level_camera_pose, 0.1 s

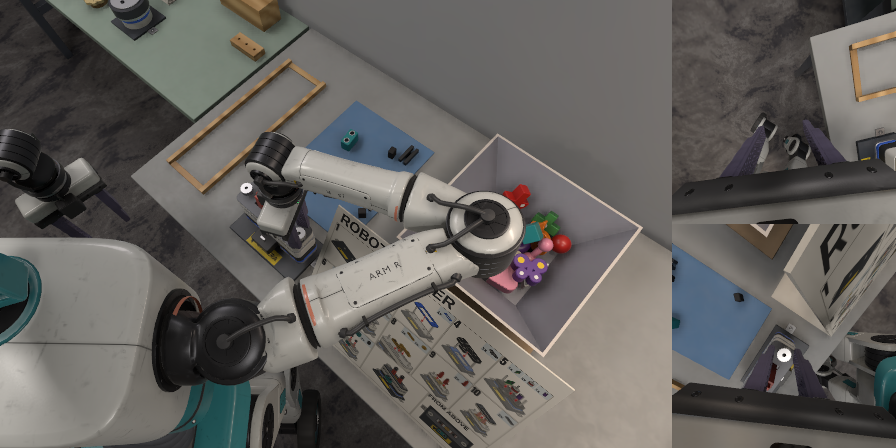R -125 778 348, 0 100 0, -31 0 -95, 35. L -521 781 374, 0 100 0, 76 0 65, 70. Base. Camera 900, -6 90 42, 100 7 0
R469694337500600500469500405035 L370695344500600500576500565070 B500500500

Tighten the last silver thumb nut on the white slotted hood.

R469694337500600500512500401035
